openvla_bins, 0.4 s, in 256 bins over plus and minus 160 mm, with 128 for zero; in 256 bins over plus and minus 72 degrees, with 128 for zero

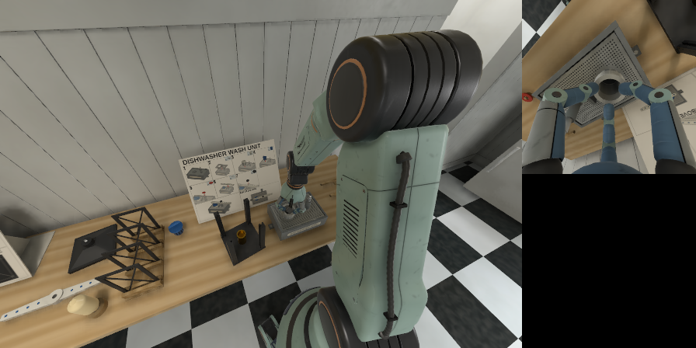R 118 136 717, -1 68 73, -70 -52 49, 34, tips 0 -26 146, 21 12 145, -21 12 145. Base. Camera 724, 0 -70 -71

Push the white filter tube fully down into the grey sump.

128 129 129 128 128 128 75 128 128 128 128 128 128 128 128 128 128 128 128
